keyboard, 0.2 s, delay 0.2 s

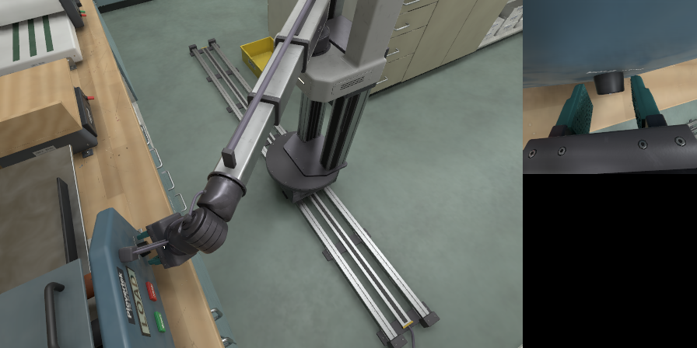R -259 585 212, -77 64 8, -38 -55 74, 48. Camera 1537, -3 83 56, 100 3 0

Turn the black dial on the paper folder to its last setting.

> x25
